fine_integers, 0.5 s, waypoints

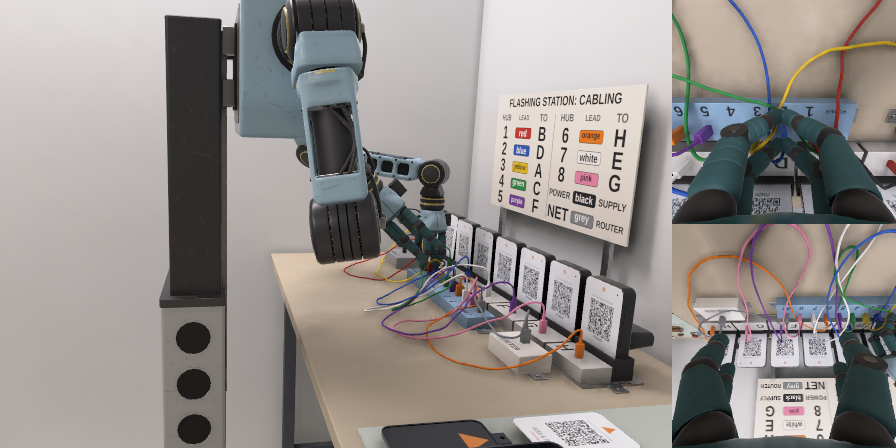R 310 -15 179, 70 0 -71, 0 100 0, 112, tips 19 -66 131, 19 66 131, -19 66 131, -19 -66 131. L 440 247 71, 0 0 -100, 1 100 0, 0, tips 19 3 131, 19 -6 132, -19 -6 132, -19 3 132. Base. Camera -68 -1040 407, 20 96 -18, 98 -20 3
30979,-1492,17919,21,23611,31,11170,1858,-6586,13126,1857,6608,13129,-1857,6600,13140,-1857,-6557,13126,44043,24685,7050,159,31387,18,0,1863,260,13112,1857,-637,13247,-1857,-613,13166,-1857,292,13171,0,0,0

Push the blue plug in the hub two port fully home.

30958,-1525,17961,17,23611,22,11158,1858,-6589,13126,1857,6625,13155,-1857,6596,13144,-1857,-6523,13168,43978,24673,6439,16,31506,85,58,1863,-2589,11099,1857,3556,9650,-1857,3566,9796,-1857,-3821,9646,-7,3,-4
